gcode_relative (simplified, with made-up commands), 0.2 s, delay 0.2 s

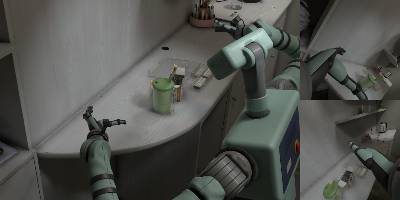R 389 -382 347, 79 33 -52, 36 -93 -4, 27, tips 56 81 65, 22 116 87, 3 127 88. L 535 126 249, -12 -99 -7, -99 12 7, 81, tips 13 31 89, 18 -110 90, 3 -110 91. Camera -103 1064 1063, 38 -74 -56, -88 -48 2

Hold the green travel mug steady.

T1 G91 G1 X0.0 Y0.0 Z0.0 A0.0 B0.0 C0.0 S0.0
T1 M100 (thumb) -14.2 -22.1 5.2
T1 M100 (index) -3.7 -47.0 9.3
T1 M100 (middle) 1.0 -65.3 -13.7
